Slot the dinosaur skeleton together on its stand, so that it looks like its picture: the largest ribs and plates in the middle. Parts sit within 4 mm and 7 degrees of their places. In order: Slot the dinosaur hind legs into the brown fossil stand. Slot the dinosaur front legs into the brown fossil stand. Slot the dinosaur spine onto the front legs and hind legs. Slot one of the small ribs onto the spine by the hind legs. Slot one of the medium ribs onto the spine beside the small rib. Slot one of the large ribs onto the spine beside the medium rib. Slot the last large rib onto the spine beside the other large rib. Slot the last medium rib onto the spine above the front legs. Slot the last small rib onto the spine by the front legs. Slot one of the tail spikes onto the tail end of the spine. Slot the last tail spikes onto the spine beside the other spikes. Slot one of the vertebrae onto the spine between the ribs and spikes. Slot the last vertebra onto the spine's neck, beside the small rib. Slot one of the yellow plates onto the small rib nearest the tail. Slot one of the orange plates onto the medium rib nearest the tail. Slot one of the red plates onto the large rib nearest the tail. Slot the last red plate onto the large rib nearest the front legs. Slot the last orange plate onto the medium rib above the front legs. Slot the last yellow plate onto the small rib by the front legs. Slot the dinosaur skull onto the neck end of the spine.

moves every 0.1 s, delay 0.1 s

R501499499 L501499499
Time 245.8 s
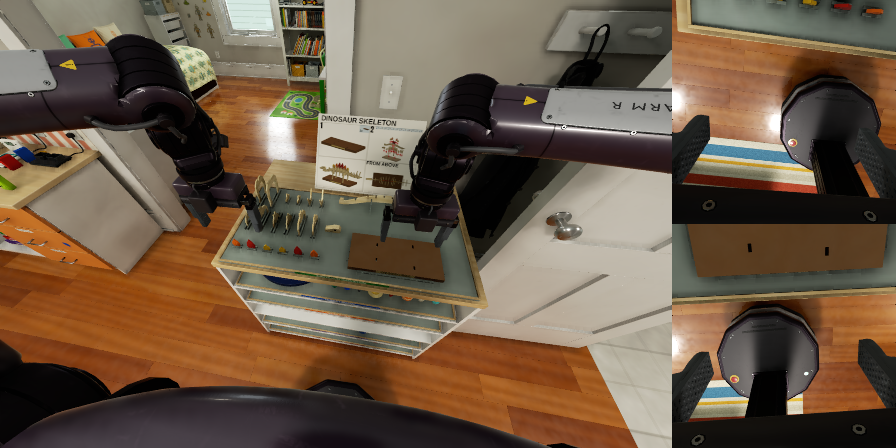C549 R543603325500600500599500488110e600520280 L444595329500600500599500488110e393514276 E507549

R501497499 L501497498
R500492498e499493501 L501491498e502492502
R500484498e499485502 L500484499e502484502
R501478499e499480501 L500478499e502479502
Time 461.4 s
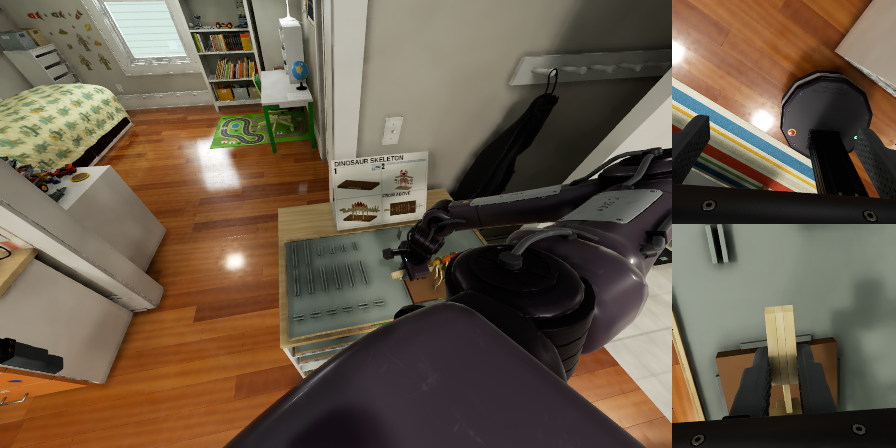C548 R557667343498600507482493598018e606548308 L390595255500600500576500564110e393514182 E460548

R500500498495500499500
R500499498498500499500
hold
hold
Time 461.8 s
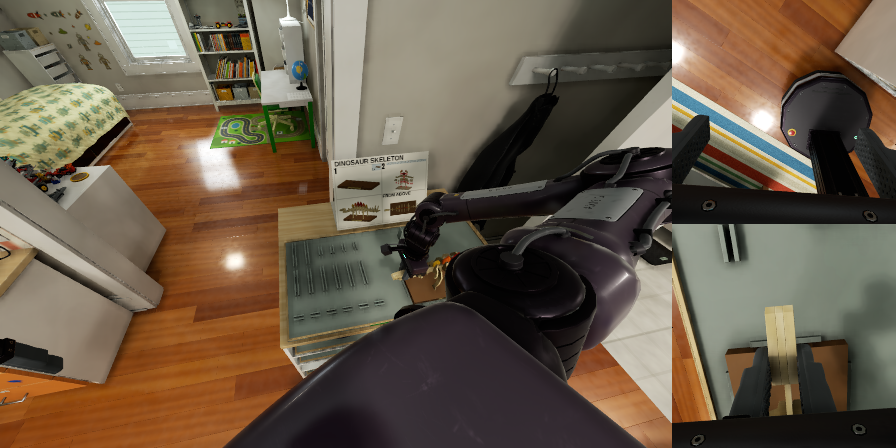C548 R557667342500600500482500598018e605549310 L390595255500600500576500564110e393514181 E460548

R500503499
R500505499
R501504499
R501502499
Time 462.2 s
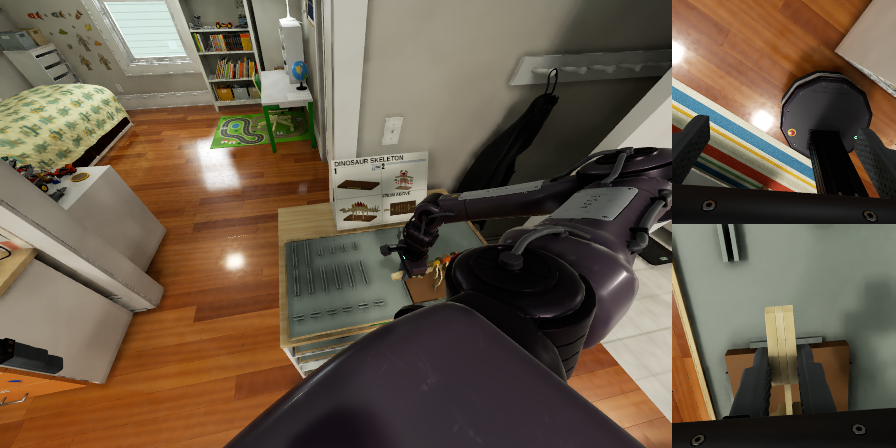C548 R557669343500600500482500598018e604550311 L390595255500600500576500564110e393514181 E460548

hold
hold
hold
hold
R500499499500500501500
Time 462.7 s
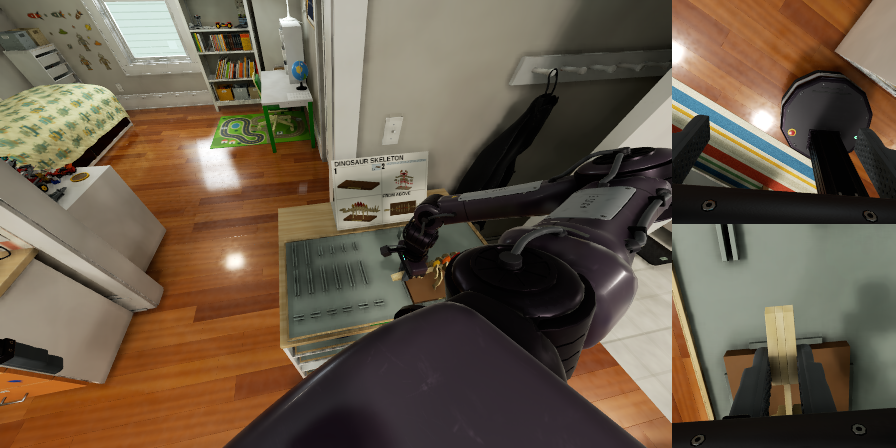C548 R558669343500600500482500598018e604550311 L390595255500600500576500564110e393514182 E460548

R500500499
R501500499
hold
hold
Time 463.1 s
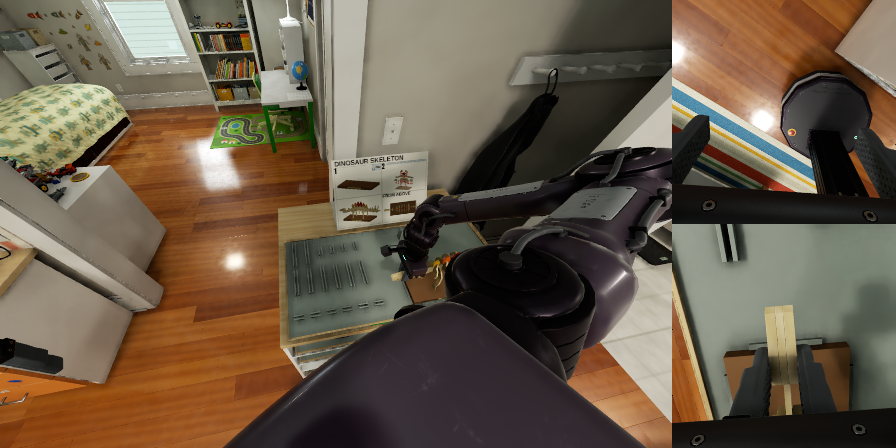C548 R558669343499600500482500598018e604550311 L390595255500600500576500564110e393514181 E460548

hold
R500499499501500500512
hold
hold
hold
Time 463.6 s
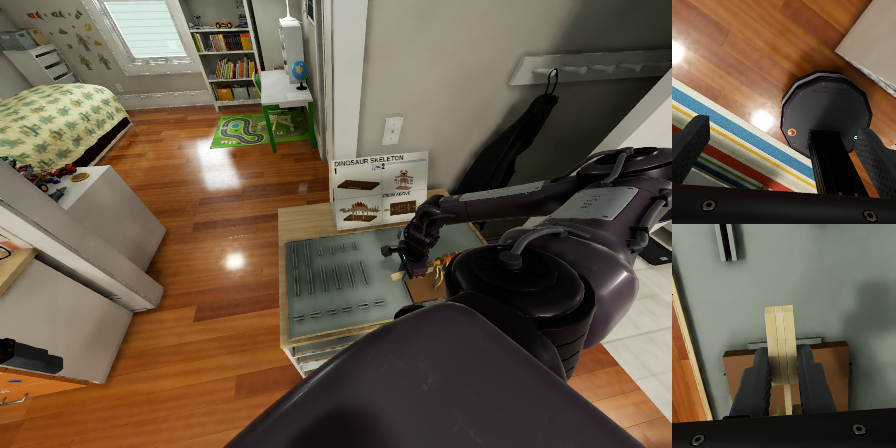C548 R558669343499600501482499598018e604550310 L390595255500600500576500564110e393514182 E460548

hold
hold
R500495498
R500486498
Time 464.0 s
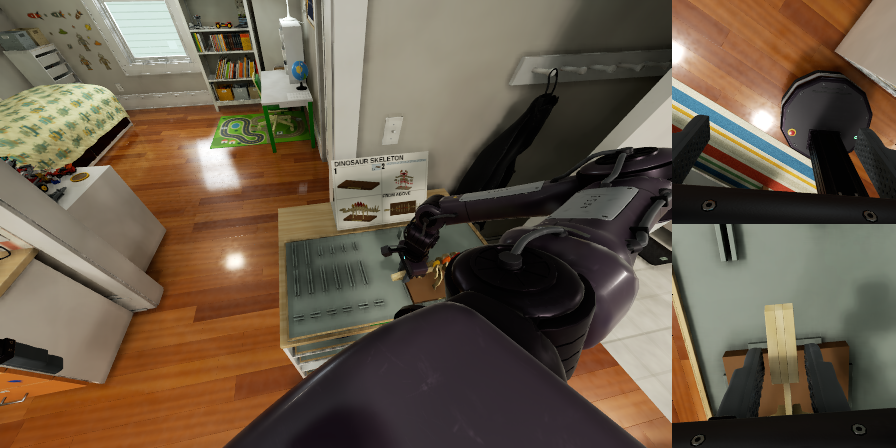C548 R558669343499600501482499598030e605549310 L390595255500600500576500564110e393514181 E460548

R500479499500501500500
R500476499500504500500
R500475499500508500500
R501473499500513500500e507499487
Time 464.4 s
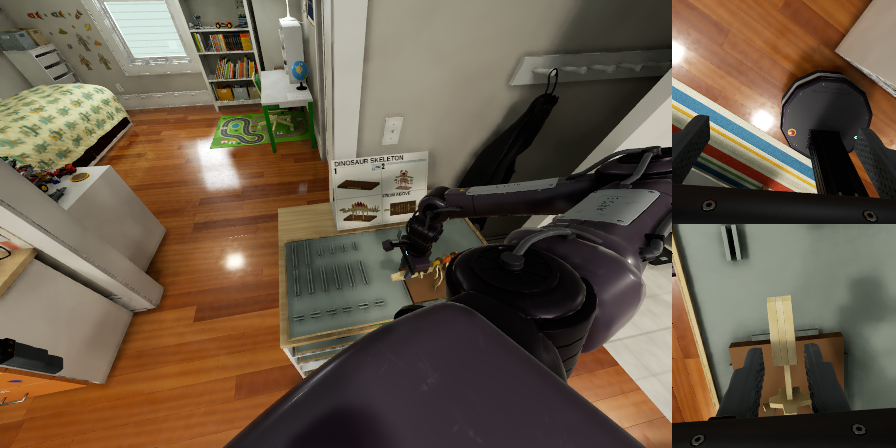C548 R558660343499600501486499599030e607547305 L390595255500600500576500564110e393514182 E460548

R501472499500517500500
R503473498499518500500
R505475498499517500500
R505477499500517500500
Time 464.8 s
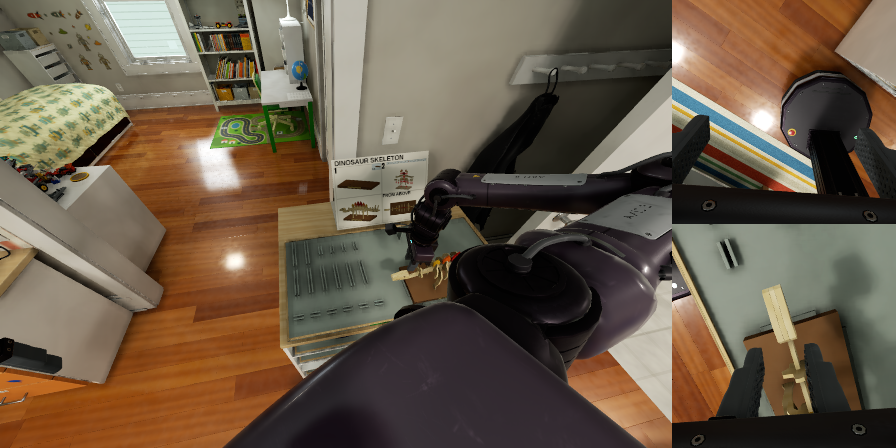C548 R559648342499600500512500599030e610545299 L390594255500600500576500564110e393514182 E460548

R507478498500517500500
R508479498500517500500
R510481498500518500540
R512483498500518499540e502490492
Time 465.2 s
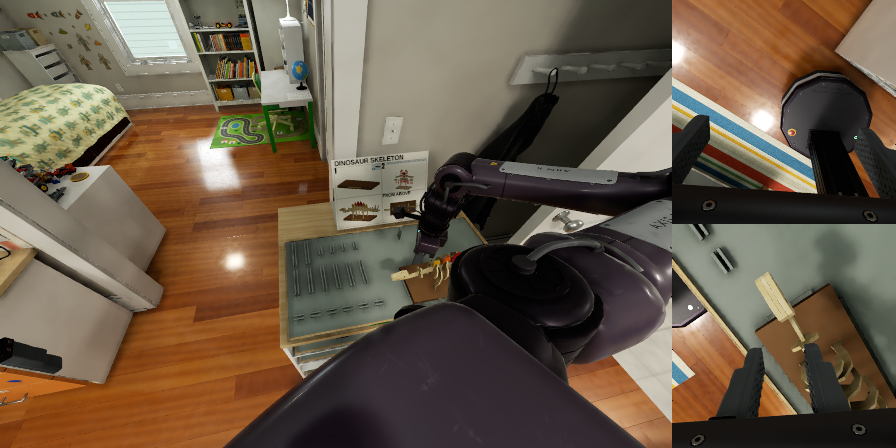C548 R561639342499600501534500594030e612544294 L390594255500600500576500564110e393514182 E460548

R514484497500517500540e500485491
R516485497500517500540e500484489
R518486497500517500540e499485489
R519488497500517500540e500484487
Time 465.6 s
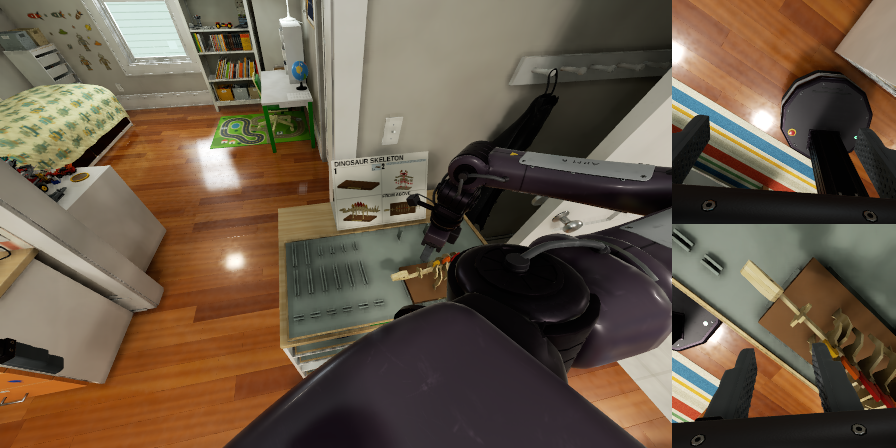C548 R568632342500600501561500579056e613537287 L390595255500600500576500564110e393514182 E460548

R521490497500518500540e499483487
R523492497500517500540e498482487
R525494496500517500500e498485487
R526495496500517500500
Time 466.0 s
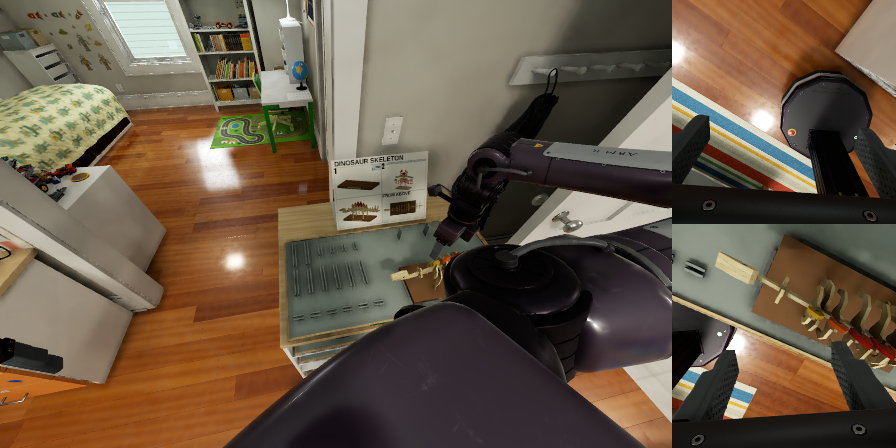C548 R578628341500600500580500561080e612529281 L390595255500600500576500564110e392514182 E460548

R528497496500518500500
R529498496500518500500
R529499496500517500500
R528499496500516500500
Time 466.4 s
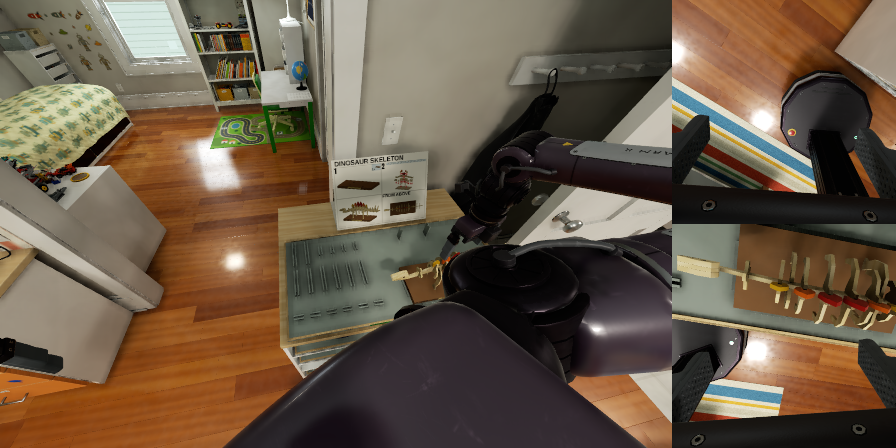C548 R590627340500600500593500537110e613528275 L390595255500600500576500564110e392514182 E460548

R523499497500513500500
R516499497500509500500
R509499498501506499500
hold
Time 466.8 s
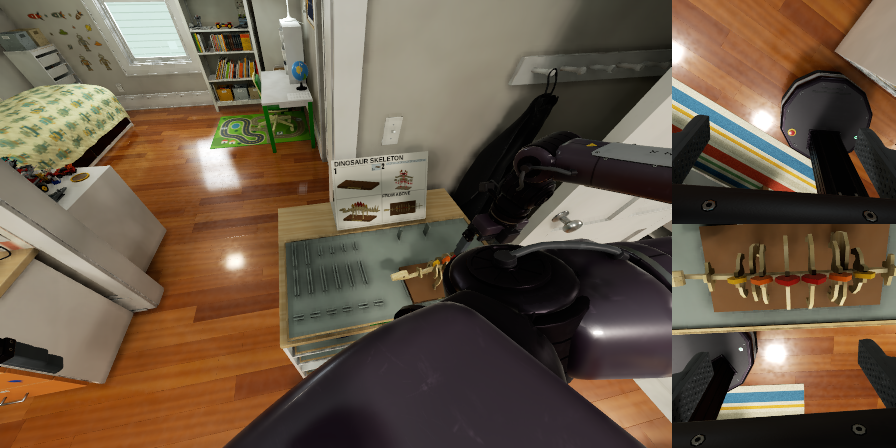C548 R599627339500600500598500520110e612527272 L390595255500600500576500564110e392514182 E460548

R500499499500500500500
hold
hold
R500499498
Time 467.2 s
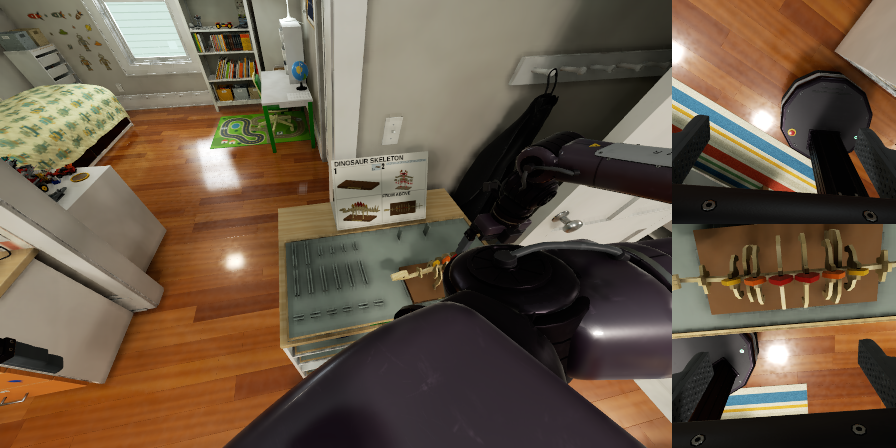C548 R600627339500600500598500519110e613527272 L390595255500600500576500564110e392514182 E460548

hold
hold
hold
hold
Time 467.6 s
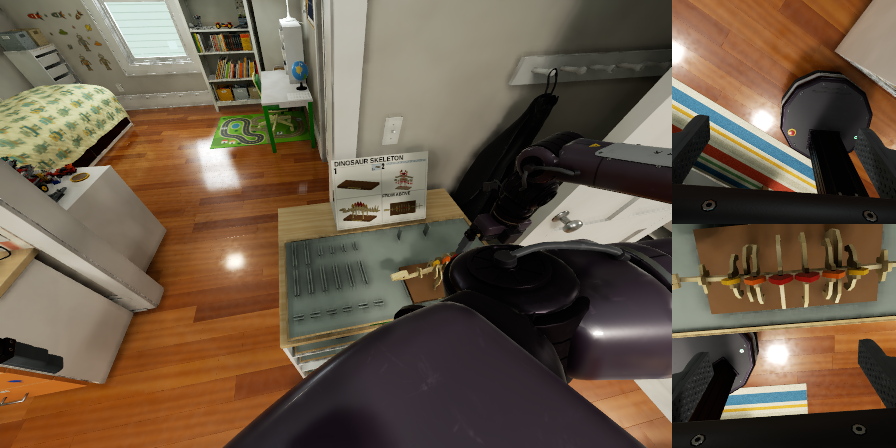C548 R600627339500600500598500519110e612527272 L390595255500600500576500564110e392514182 E460548

hold
hold
hold
hold
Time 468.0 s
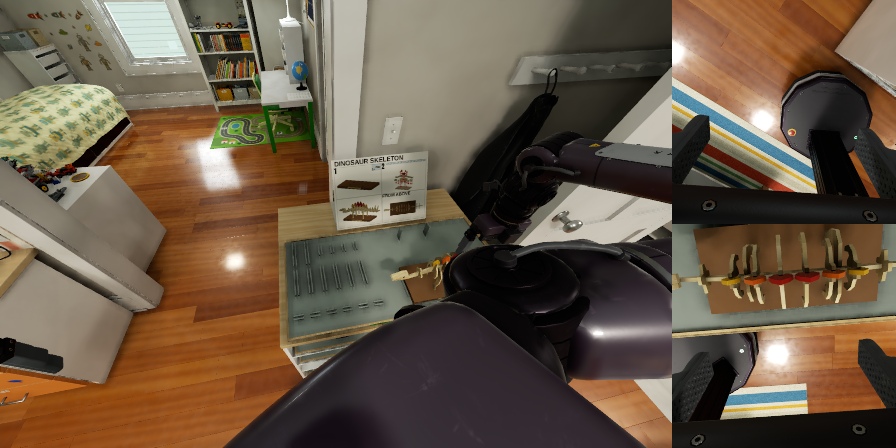C548 R600627339500600500598500519110e613527272 L390595255500600500576500564110e392514182 E460548

done
